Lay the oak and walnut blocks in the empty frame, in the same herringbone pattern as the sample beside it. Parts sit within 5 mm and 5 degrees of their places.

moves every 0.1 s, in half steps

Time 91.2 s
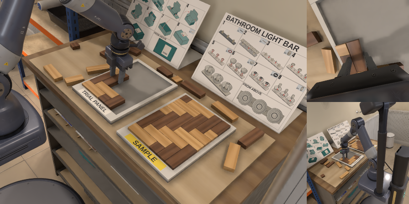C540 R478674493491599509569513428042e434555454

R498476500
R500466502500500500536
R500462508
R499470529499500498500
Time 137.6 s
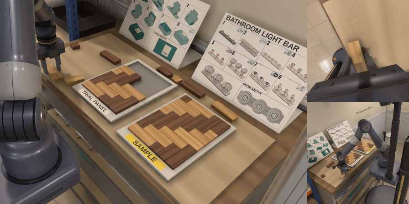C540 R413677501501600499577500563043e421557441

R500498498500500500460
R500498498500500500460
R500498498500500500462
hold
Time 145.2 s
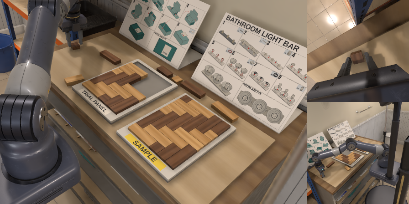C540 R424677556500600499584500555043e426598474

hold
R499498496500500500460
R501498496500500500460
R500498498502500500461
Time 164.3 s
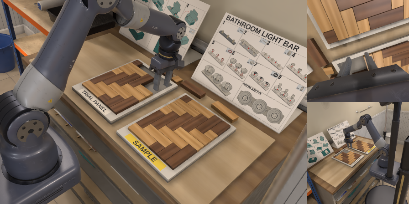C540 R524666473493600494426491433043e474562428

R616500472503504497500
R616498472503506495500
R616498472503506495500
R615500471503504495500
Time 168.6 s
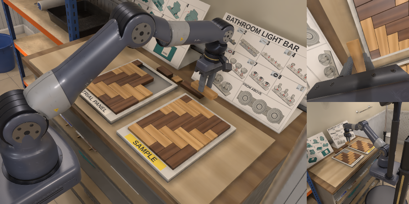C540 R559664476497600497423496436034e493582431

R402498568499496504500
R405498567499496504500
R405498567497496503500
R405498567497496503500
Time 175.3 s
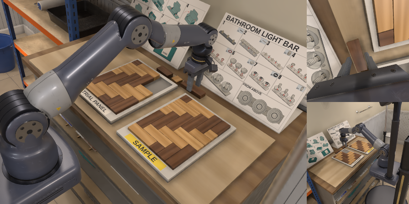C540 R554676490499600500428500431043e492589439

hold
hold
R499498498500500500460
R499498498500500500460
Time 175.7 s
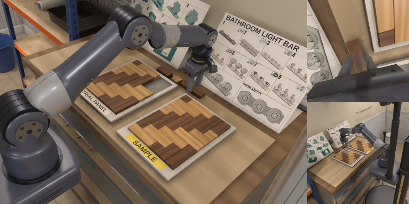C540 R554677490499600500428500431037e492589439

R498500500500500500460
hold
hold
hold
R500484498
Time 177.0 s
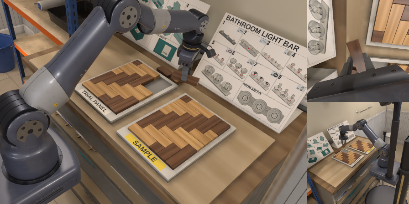C540 R544664491501600502464502407034e484577436

R448498501504440501500
R448498501504440501500
R448498501504440499500
R448498501504440501500
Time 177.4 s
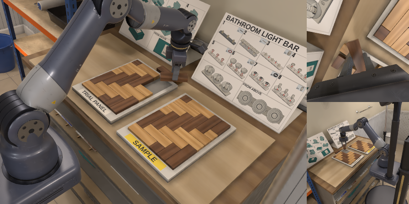C540 R534664491499600505503505400034e478570435

R448498501502440500500
R450498502502440500500
R448498501504442501500
R452504500503446503500
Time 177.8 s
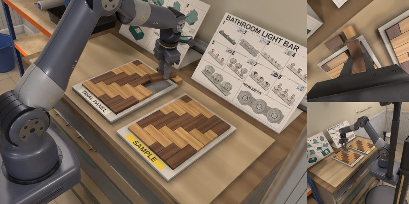C540 R522664492496600506550507414034e473565434

R459512500501452502500
R471514499501466502500
R482510498502478500500
R490504498
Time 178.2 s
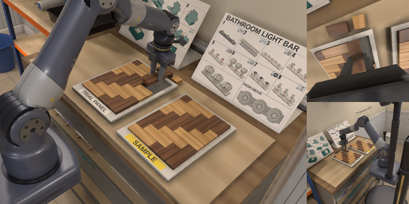C540 R516667492494600506569509428034e471565434

hold
hold
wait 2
R498508500
R496518499500498500500
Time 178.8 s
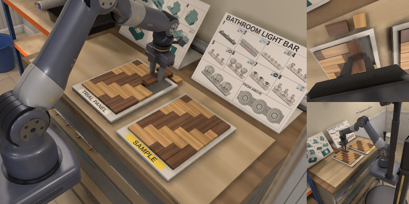C540 R516669493493600506569509428034e471565435

R494522499
R494520499
R496516499
R496514499
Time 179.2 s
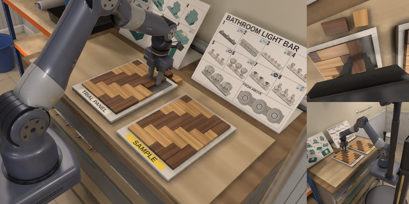C540 R515673493493600506569509428034e472566436

hold
R499502498
hold
hold
R499498498500500500510
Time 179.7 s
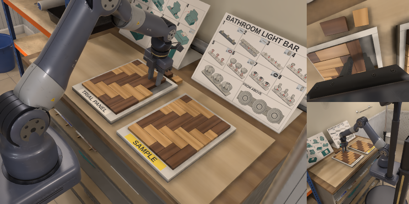C540 R515674493493600506569509428034e472567436

R499498498500500500509
hold
hold
R500490498
R500476498
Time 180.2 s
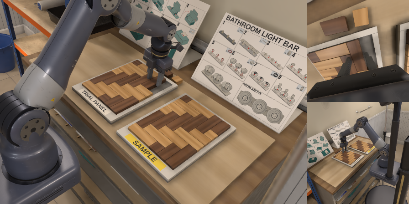C540 R515673493493600506569509428043e472566436

R504464501
R512462503498502500500
R532472512497506497500
R558488525495510495500
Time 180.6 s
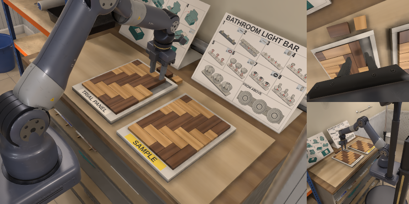C540 R518666494494600505568507427043e472566436

R579502532495512495500
R588512537495512495500
R577514532495512495500
R552512521495508495500
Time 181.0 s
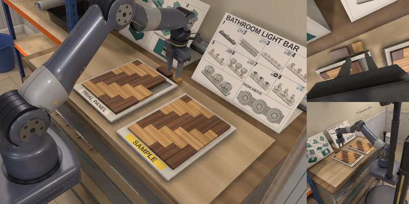C540 R535668502498600500561502421043e481580443

R528506511497504497500
hold
hold
hold
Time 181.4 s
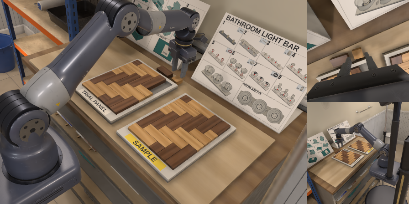C540 R539669503499600499560500420043e483584445

R499522498502500499500
R499544498
R499538498
R500516500
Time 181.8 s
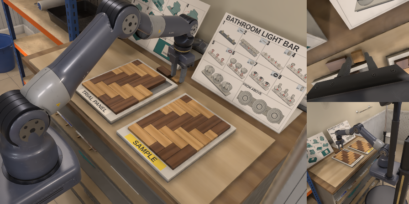C540 R539676503500600500560500420043e484586446

R498504500
hold
hold
R500498498500500500460
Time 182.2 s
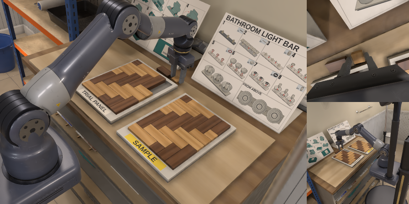C540 R539677503500600500560500420043e484586446

R500498498500500500460
R500498498500500500463
hold
hold
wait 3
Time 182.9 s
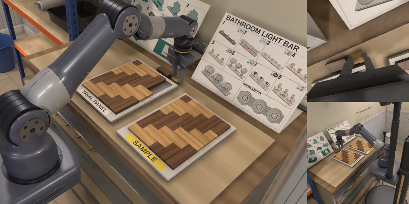C540 R539677503500600500560500420034e484587446

R499484498
R497466495
R492452490502498500500
R481448479502496500500
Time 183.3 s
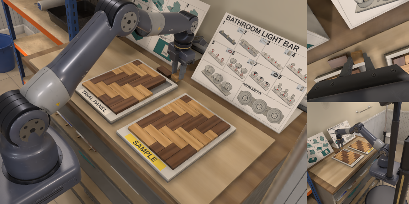C540 R538671503500600500560500420034e483583444

R456456454503494503500
R431472431505490505500
R420492416505488505500
R420508416505488505500
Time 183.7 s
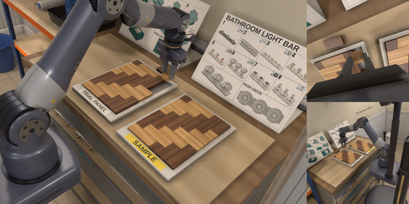C540 R528665492498600503565504424034e474566434

R437514432505490505500
R459510457503494505500
R480504481
R493500494
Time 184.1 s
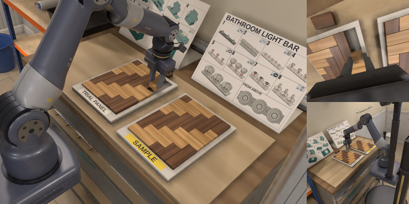C540 R516667480494600506569508428034e469559428

hold
hold
hold
R498510500
R496520499
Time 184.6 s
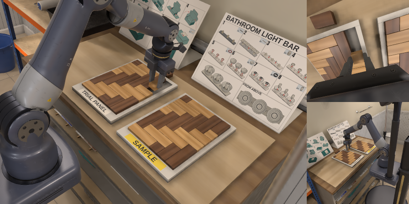C540 R516668480494600506569508428034e469560428

R494524500
R494520499
R495518497
R497514497
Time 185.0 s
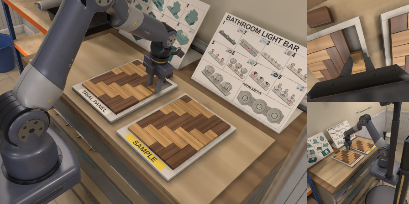C540 R515672480494600506569508428034e470561429

hold
hold
hold
R500500498500498500510
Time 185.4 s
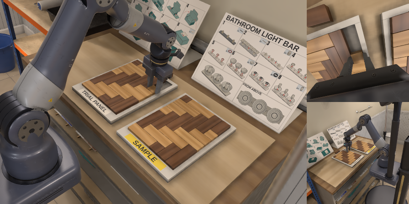C540 R515674480494600506569508428034e471561430

R500500498500498500508
R499500498500500500500
R498500500
R498498500
R499484498
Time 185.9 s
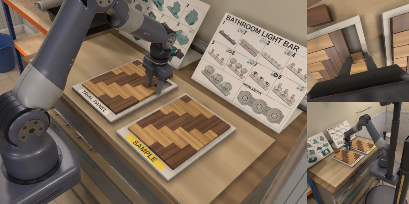C540 R515673480494600505569508428042e471561430

R500470500500500500536
R502462507
R506466518499502498500
R514480543497504497500
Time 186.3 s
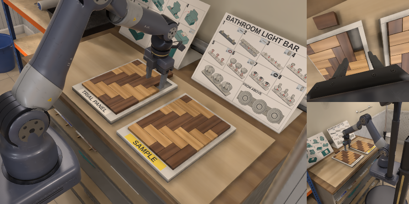C540 R516666483495600505569507428067e469560429

R523492572497504497500
R532500595497506497500
R535502606495508495500
R534508603495508495500
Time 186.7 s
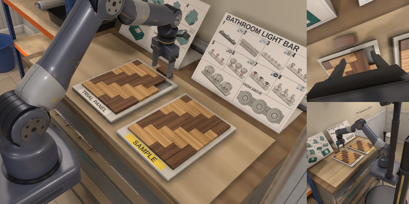C540 R523667504498600501565502424078e473571441

R527514589497506497500
R521514563499504498500
R514510541499502498500
R508500518
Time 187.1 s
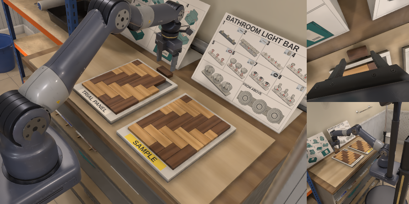C540 R527670517499600498563499422078e477586452

hold
hold
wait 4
R501498496
hold
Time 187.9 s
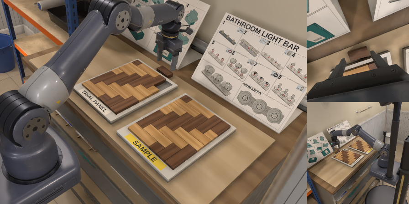C540 R527669517499600499563499422078e478587452

hold
hold
R499524498
R499544498
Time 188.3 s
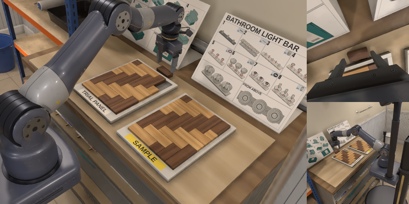C540 R527673517499600499563499422078e478588452

R499538498500502498500
R499518498
R499504498502500500500
hold
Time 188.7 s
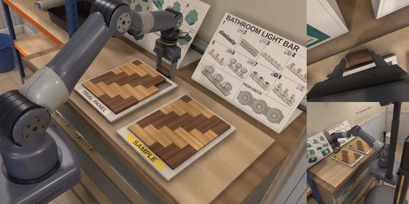C540 R527677517500600499563500422078e478589453

hold
R500498498500500500460
R500498498500500500460
R499498498500500500460
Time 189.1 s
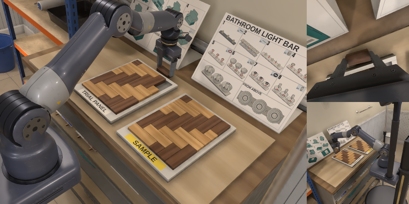C540 R527677517500600499563500422070e478589453

R499498498500500500460
R499498498500500500490
R500498498500500500490
R500498498500500500490
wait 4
R499484498
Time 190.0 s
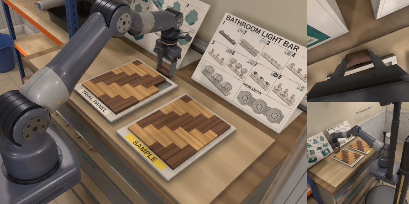C540 R527677517499600499563500422069e478590453

R499466498
R500452494500504498500
R501448490500512498500
R499456481500526500500
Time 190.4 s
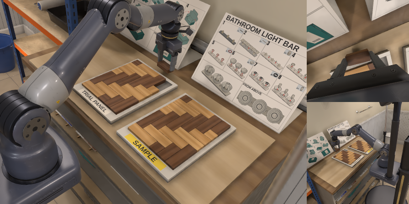C540 R527670516500600499561499421069e477585451

R499468471498542500500
R498484460498554500500
R499494456498562500500
R497498454498566500500
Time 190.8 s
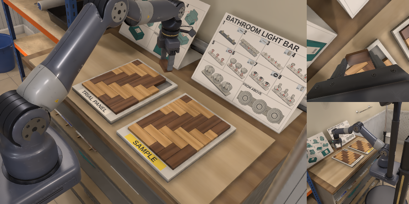C540 R527664509500600498525498403069e476579447

R497498454496566499500
R497496456496566501500
R497498456498566501500
R497500456498566500500
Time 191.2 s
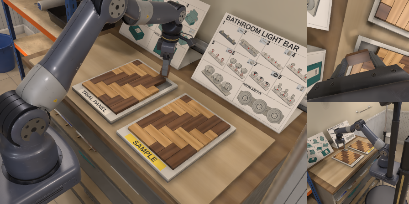C540 R526664499498600496476495403069e475573442

R499500454498564500500
R498506458498560501500
R497512464498552501500
R496512474498538500500
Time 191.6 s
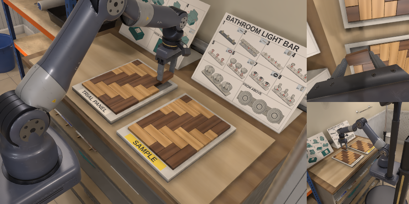C540 R526666491496600495436493423069e475570438

R498508483500524500500
hold
R499500496
R499498498500500500500
hold
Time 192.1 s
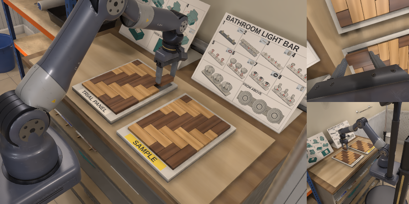C540 R525667489495600495428493431069e475569437

R499500498
R496510499502500500500
R496518499
R494522499502502500500
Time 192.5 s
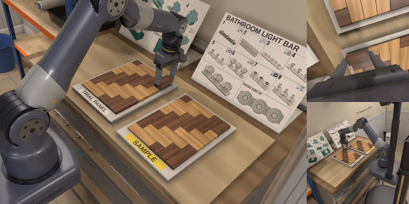C540 R525669489495600496428493431069e476570437

R494522499
R496518499500500500500
R498512500
R499506498
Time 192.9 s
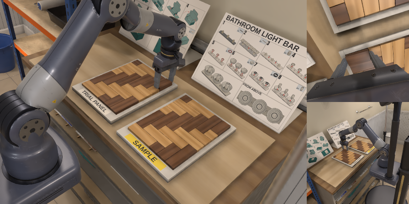C540 R524674489495600496428494431069e476571438

hold
hold
R499498498500500500510
R499498498500500500508
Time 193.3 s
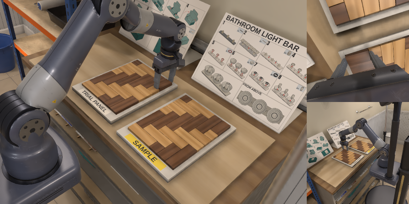C540 R524674489495600496428493431072e476571438

hold
hold
R500490498
R500476498
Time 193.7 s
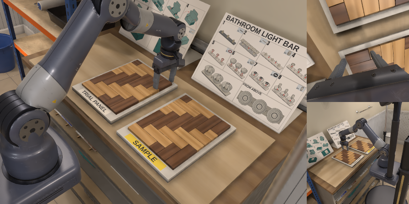C540 R524673489495600496428493431077e476571438

R497460495500500500533
R490450489
R477444476
R461448459502500499500
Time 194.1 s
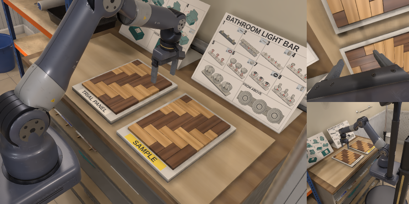C540 R522664487495600496428493431097e473565434

R445454441
R434466428
R427474422500500498500
R425476419
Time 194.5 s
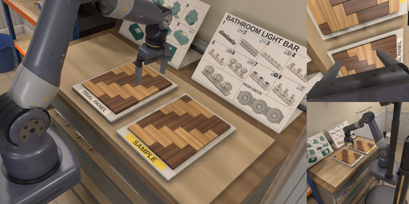C540 R509656473497600497427496431110e460552421

R425474419502500499500
R424474419
R425476419
R427476422500500500500
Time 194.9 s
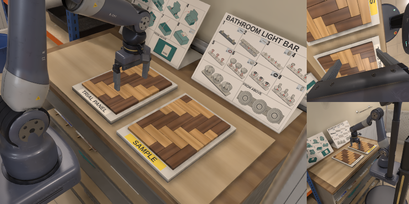C540 R492650456498600499427498431110e445543405

R430476425500500498500
R437480432
R450484446500500500500
R468488465
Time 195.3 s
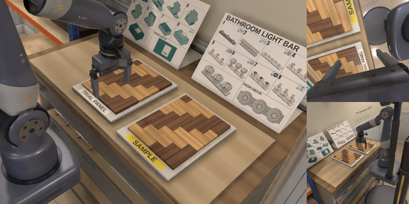C540 R479645441499600500427499431110e430540390

R483494479
hold
hold
hold
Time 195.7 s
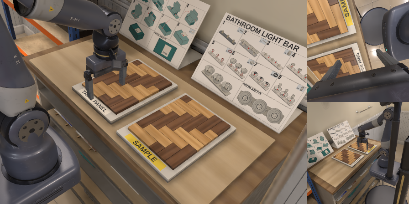C540 R476645439499600500427499431110e427540387

hold
hold
R500500500
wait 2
R502500500
hold
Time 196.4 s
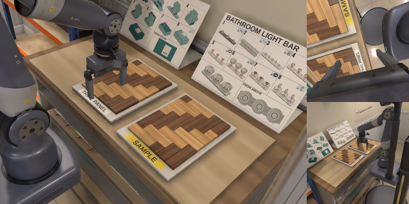C540 R477645439499600499427499431110e427540388

hold
hold
hold
hold
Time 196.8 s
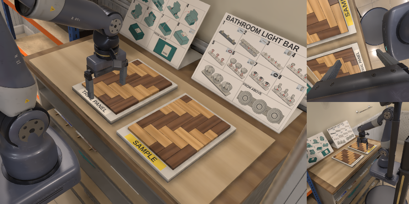C540 R477645439499600499427499431110e427540388

hold
hold
hold
hold
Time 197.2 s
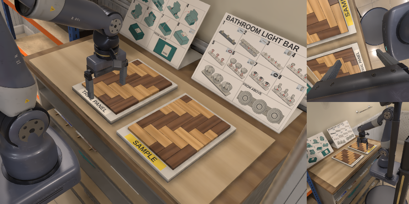C540 R477645439499600499427499431110e427540388

done
